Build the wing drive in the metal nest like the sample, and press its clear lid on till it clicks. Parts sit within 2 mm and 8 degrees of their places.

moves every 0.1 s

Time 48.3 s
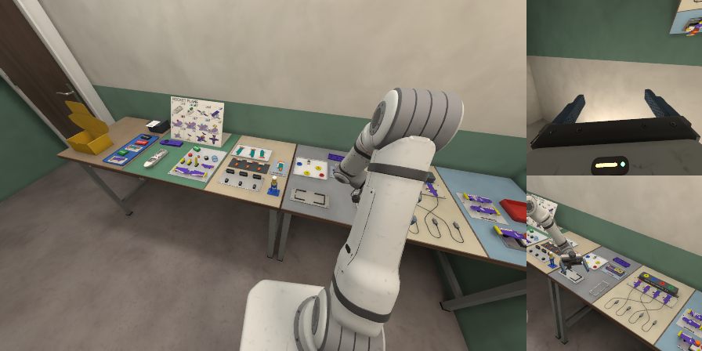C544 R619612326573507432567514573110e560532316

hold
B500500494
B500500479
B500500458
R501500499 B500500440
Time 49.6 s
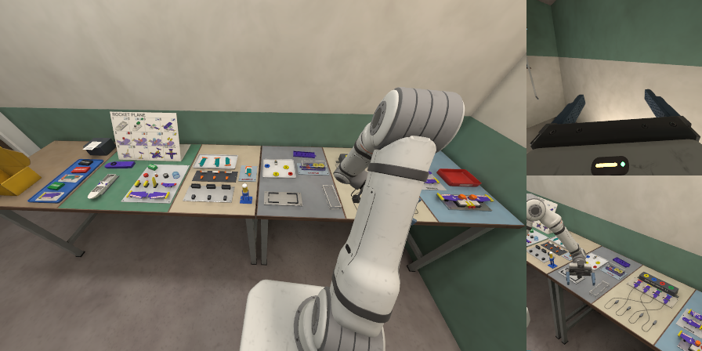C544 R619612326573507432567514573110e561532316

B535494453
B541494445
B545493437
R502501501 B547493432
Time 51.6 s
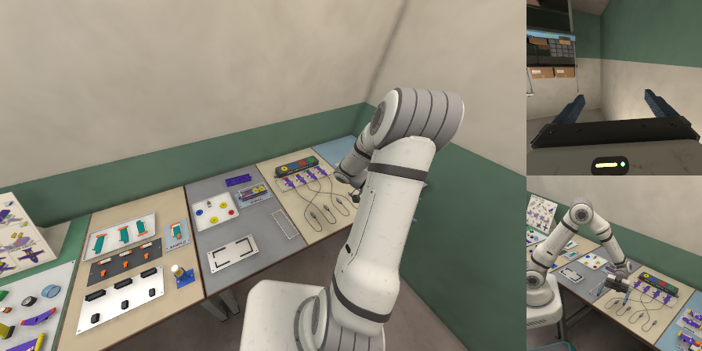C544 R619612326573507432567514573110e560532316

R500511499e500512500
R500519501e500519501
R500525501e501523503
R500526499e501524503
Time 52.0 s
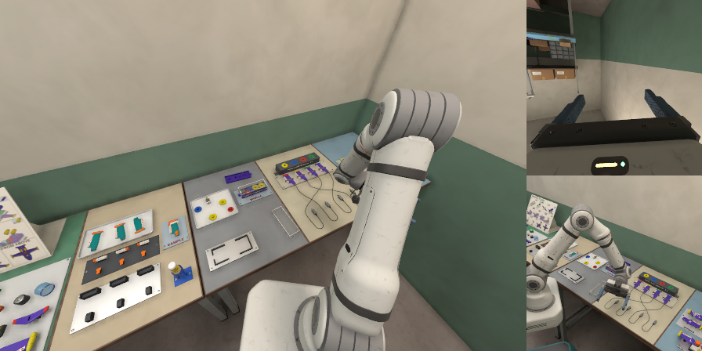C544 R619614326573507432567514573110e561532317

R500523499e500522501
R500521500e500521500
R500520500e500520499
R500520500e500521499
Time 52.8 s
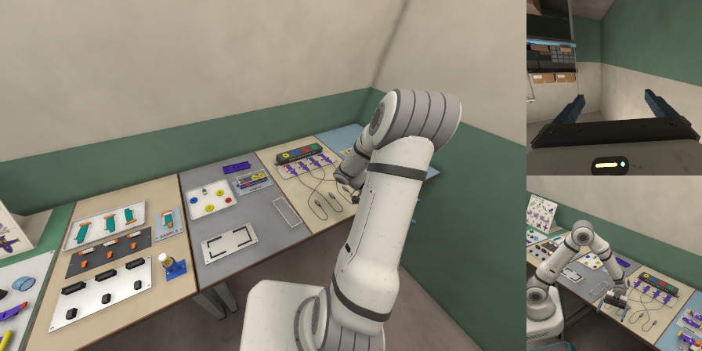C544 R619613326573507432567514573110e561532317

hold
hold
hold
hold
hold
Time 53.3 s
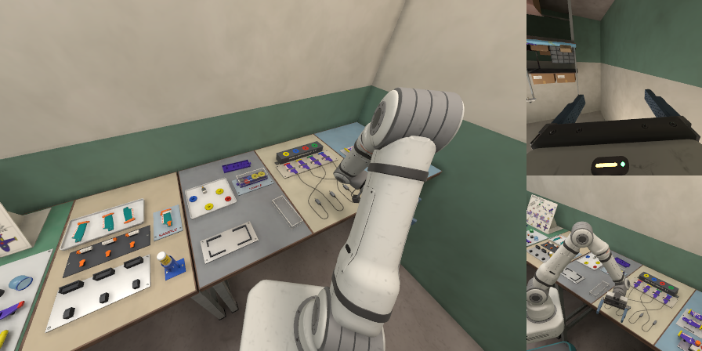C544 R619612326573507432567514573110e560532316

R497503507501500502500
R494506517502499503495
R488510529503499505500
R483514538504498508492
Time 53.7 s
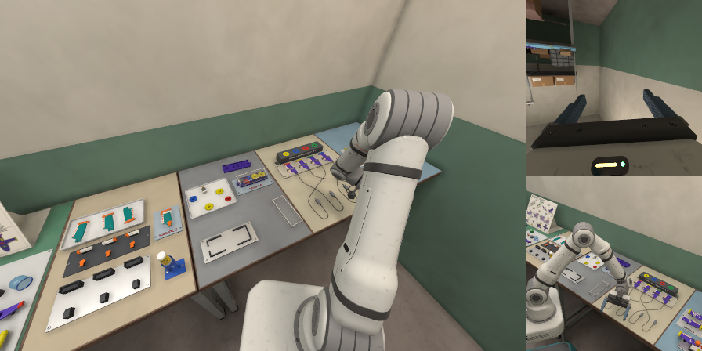C544 R617615333573512432566515574105e559534319

R476516547506497511500
R471516553506496512496
R466514556506495513500
R462512555506494513496
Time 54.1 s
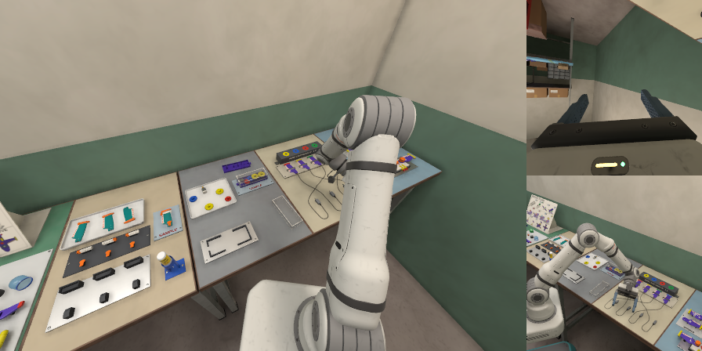C544 R605621355573530438559520579097e552539326

R459508553507494513500
R457505551506493513496
R455503549506493514500
R452501547506492514496
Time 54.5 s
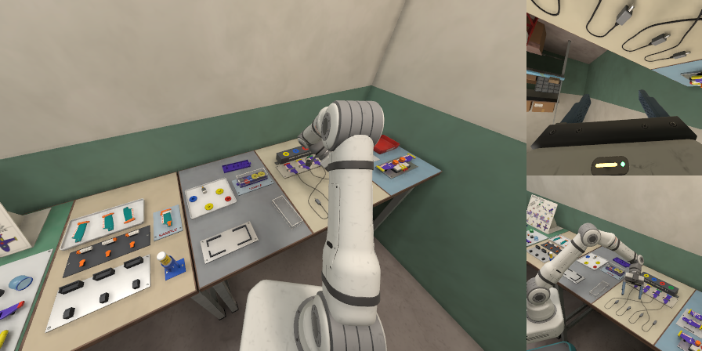C544 R586624377570549449547523586089e544543331

R449500545506492513500
R447501543505492513496
R446501541505491513500
R444501538505490513497
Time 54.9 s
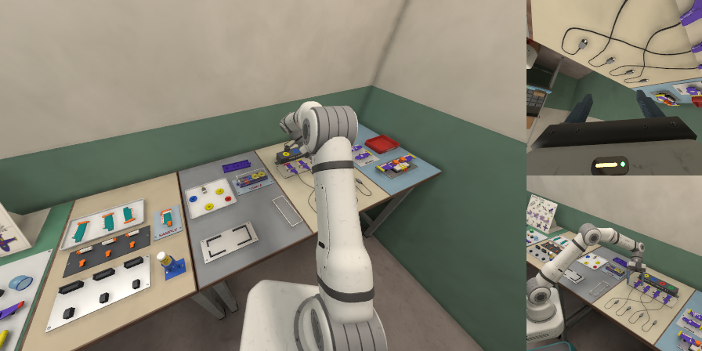C544 R564624396565566461531523592081e534547335

R442501535505490513500
R441502533505490513500
R439502531505490513500
R437502528504489513500
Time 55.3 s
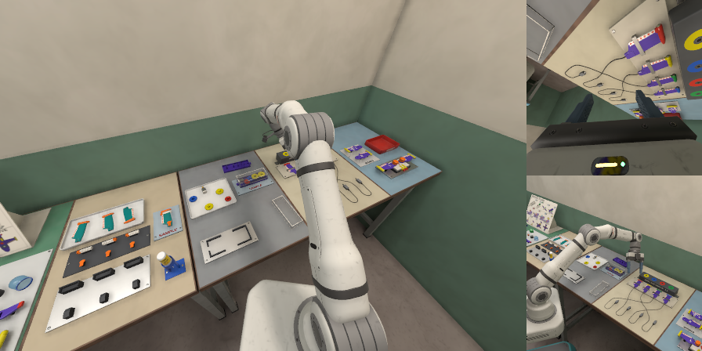C544 R539625410555580476513521597078e525553338

R436502525504489513500
R436503523504489513500
R435503520504489513500
R434504518505489512500
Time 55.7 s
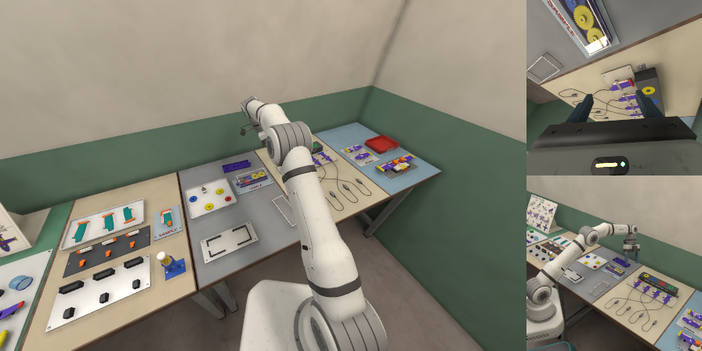C544 R511626420542590488493516598078e515560340

R433507514505488512500
R433511511504488512500
R436519508504489512500
R441527506504489511500
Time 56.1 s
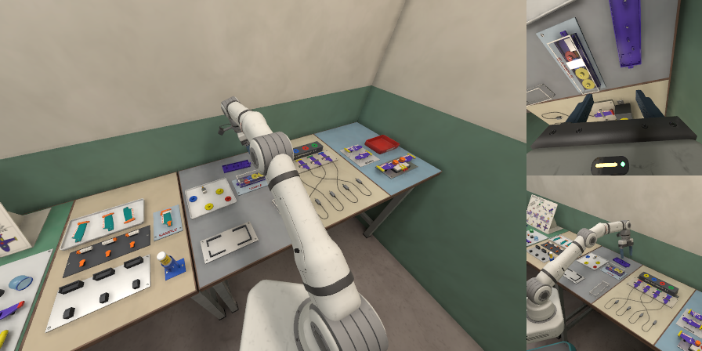C544 R483631426527596500475507596078e505568341

R452529503503491509500
R465527502502494506500
R478520501501496504500
R487512500501497503500
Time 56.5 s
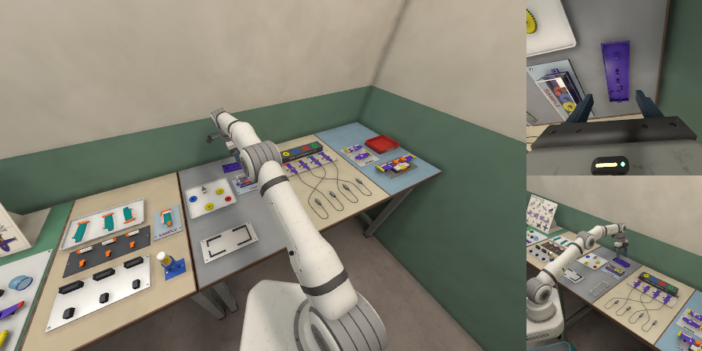C544 R466642427518598505464501593078e499575342

R494506499
hold
R500500500
hold
hold
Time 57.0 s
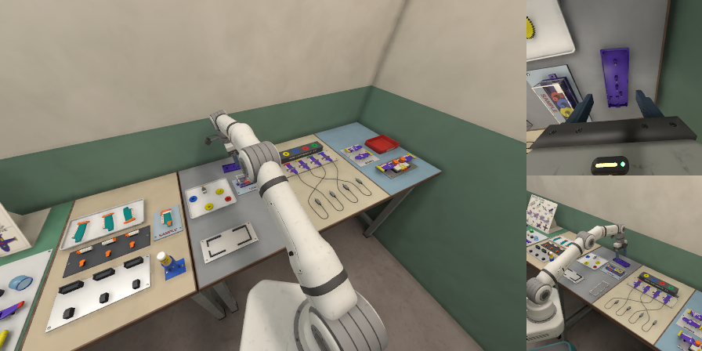C544 R465643427516598506463500593078e498575342

hold
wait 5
R500506502500501500490
R499512503
R499519503500501500500
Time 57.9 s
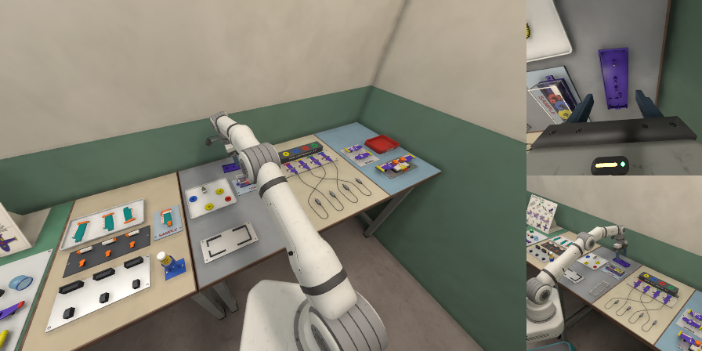C544 R465646427516598506464500593073e498577342

R499522502
R499521501
R499516501
R499510500
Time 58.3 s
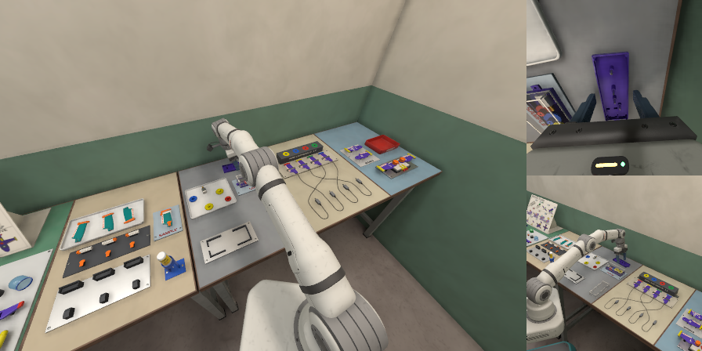C544 R464654428516598506465500593068e497581344

R499505499
R500502499
R500500500
hold
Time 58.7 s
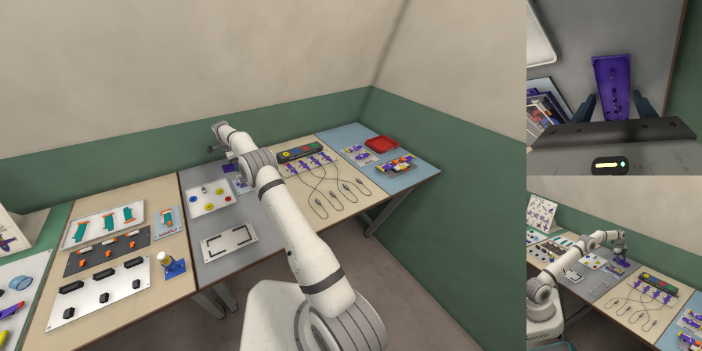C544 R464656428516598506465500593068e497581344

R500499500500501500460
R500499499500500500460
R500500499500500500460
R499500500500500500460
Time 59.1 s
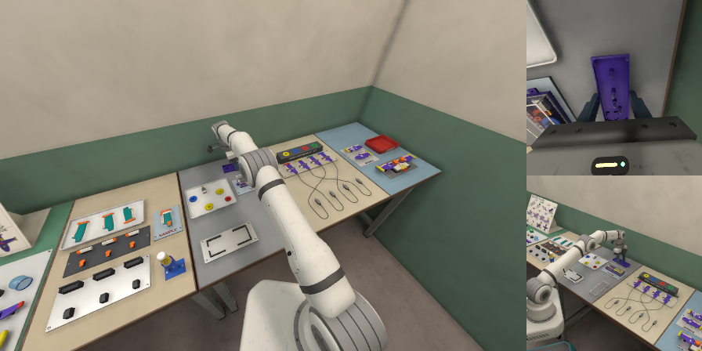C544 R464656428516598506465500594053e497581344

R500500500500500500490
R500500500500500500490
R500499500500500500490
R500495500
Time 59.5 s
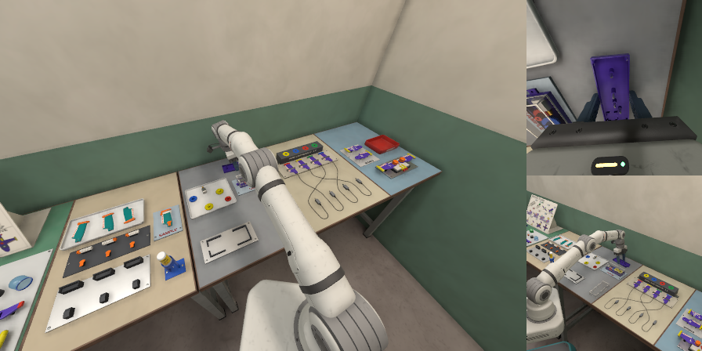C544 R464656428516598506465500594053e497582344

R500490500
R500481499
R500476499
R500478500
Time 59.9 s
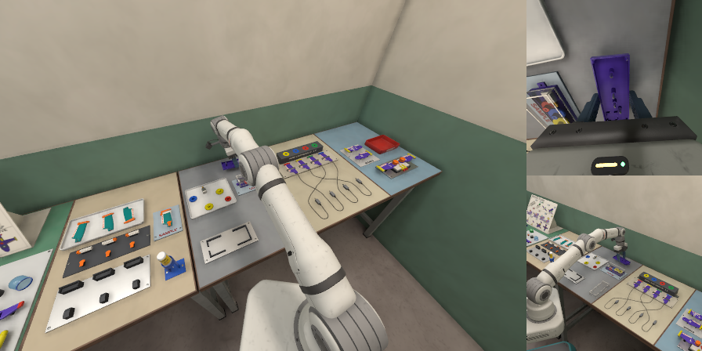C544 R464649428516598506465500594053e498579343

R500485500
R500492500
hold
hold
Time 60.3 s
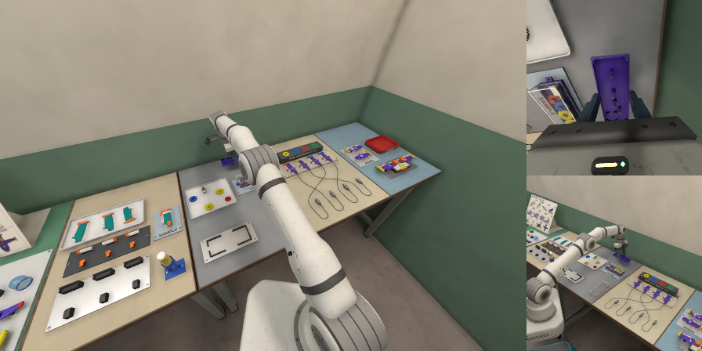C544 R464645428516598506465500594053e498578343

hold
R500494500
R501488498500501500500
R501482490501505501500
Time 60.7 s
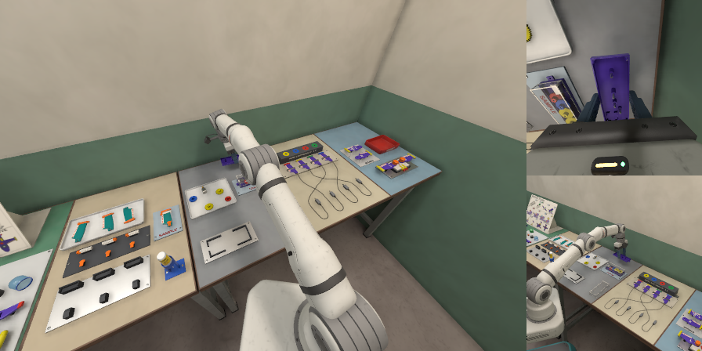C544 R464642428516598506465500594053e498577342

R501479479502511502500
R500477463503522504500
R501479450504533506500
R501484448504538507500
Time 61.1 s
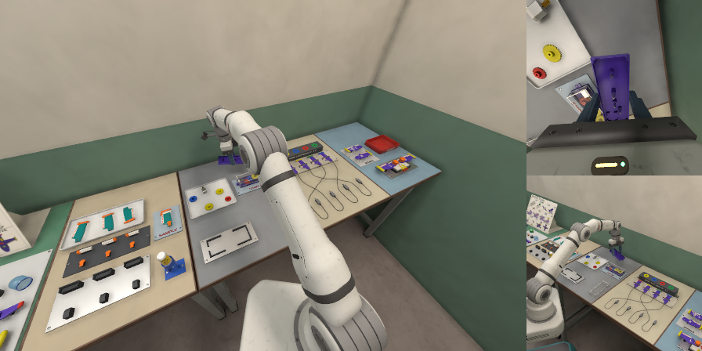C544 R464634413513599506496494600053e501555331

R501490452503538507500
R500496460502540507500
R500498466501542507500
R500498469500543506500
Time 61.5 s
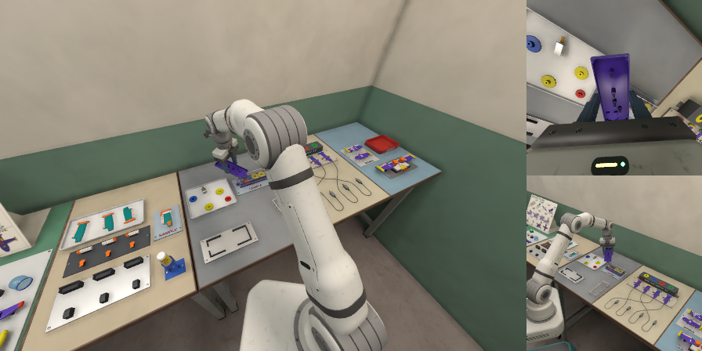C544 R464631395506600505553493584053e506540319

R500499468500544506500
R500499467500544506500
R501499466499544506500
R501500466498543506500
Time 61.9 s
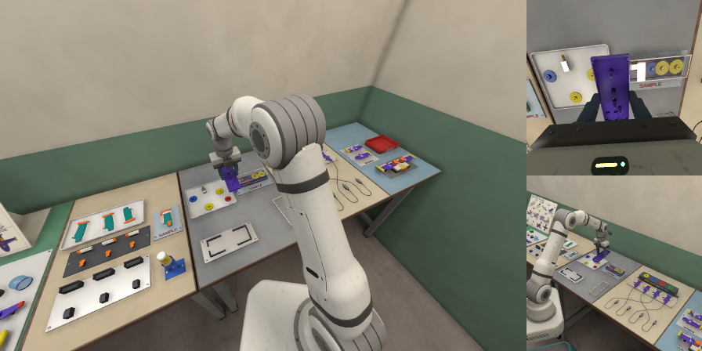C544 R465631381500600503594499534053e510532310

R500500466497543506500
R500500465496543505500
R500500466495544505500
R500502467494544505500
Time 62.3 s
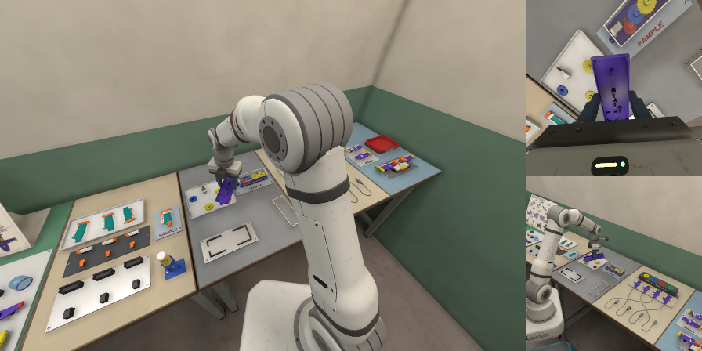C544 R465631367493600500595507471053e514526301

R500504466493543504500
R500507465493541503500
R500511463493537503500
R502520457494527502500
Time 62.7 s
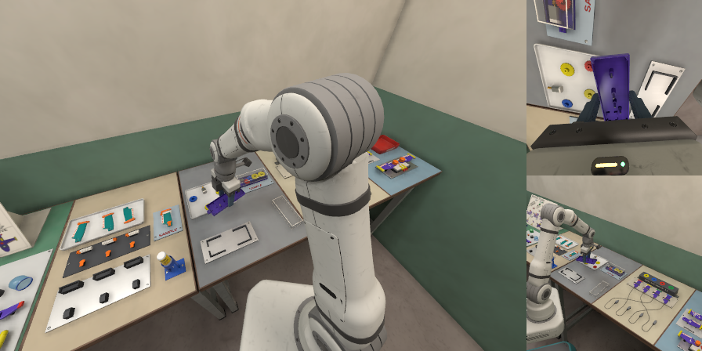C544 R465634352487599496561505421053e517522294

R502528451495517501500
R501529455496511501500
R501525466497507501500
R501518478498504500500
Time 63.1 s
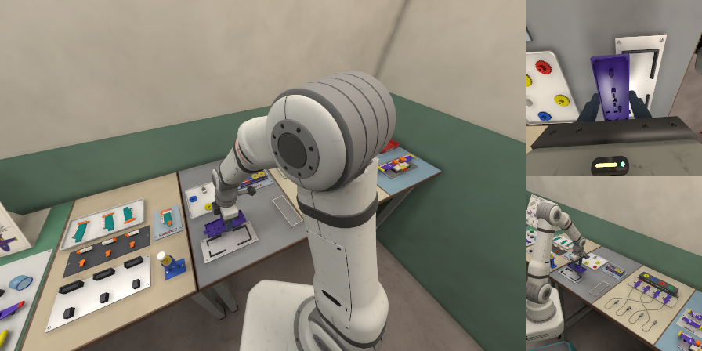C544 R465646334484599494545501411053e516521290

R501511486498503500500
R500505494
R500501498500500500500
hold
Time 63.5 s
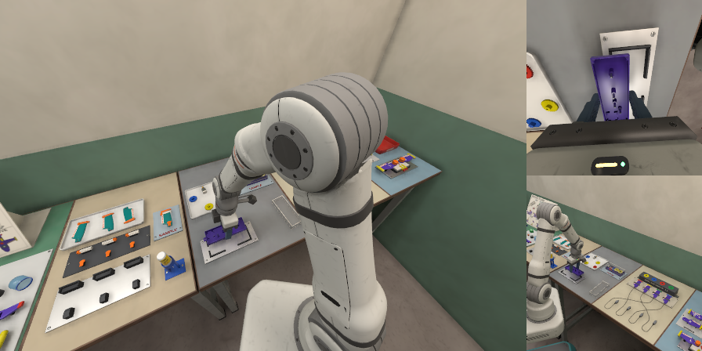C544 R466649330484598492542500409053e515521289

R500499500
hold
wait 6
R501500499
R502501497
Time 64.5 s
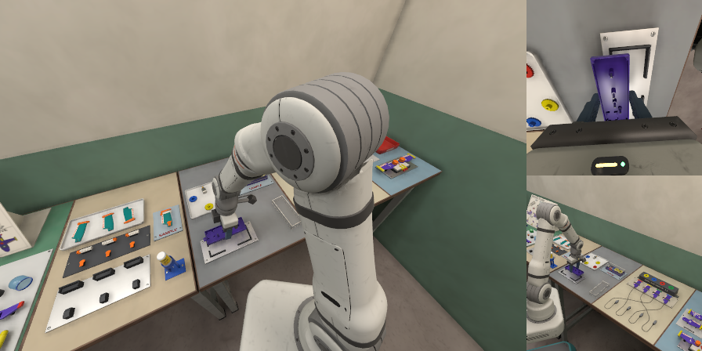C544 R466649330484598493542500409053e515521289

R502501496
R502501495
R502501494
R503501494
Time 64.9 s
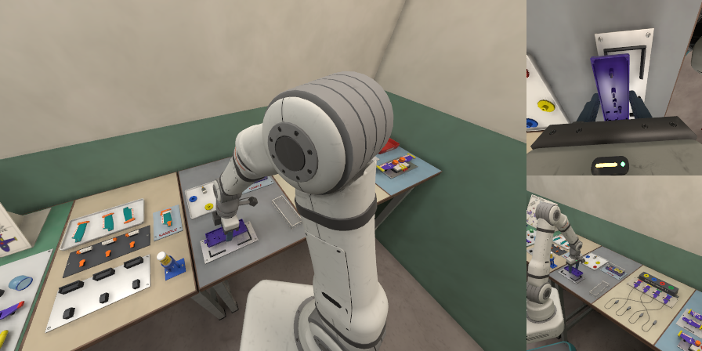C544 R467650328484598493542500409053e515520288

R503501495
R503501495
R502501495
R502502495
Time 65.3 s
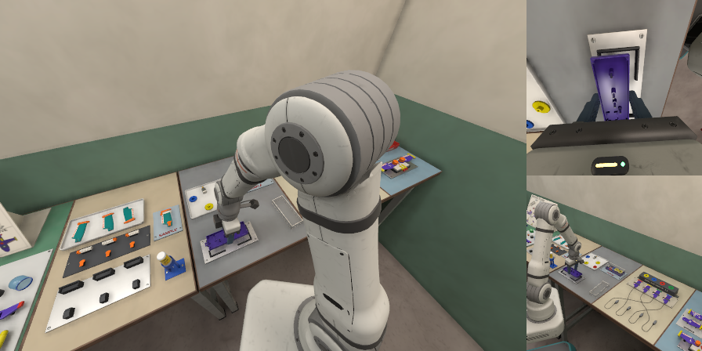C544 R468650325484598493543500409053e516520287

R503502495
R503501495
R502501495
R501503497
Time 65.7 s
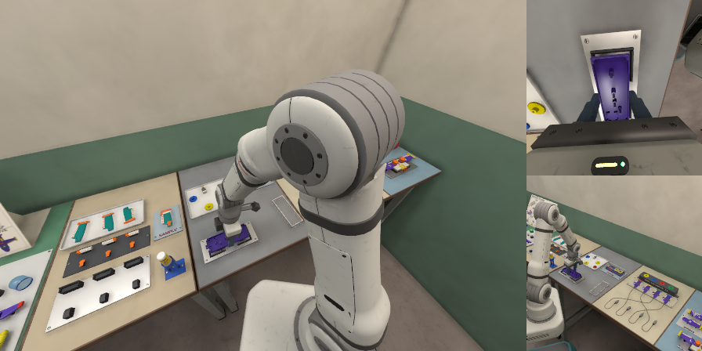C544 R469651323484598493542500409053e516520287

R501504499
R500505500
R500506500
R500506500
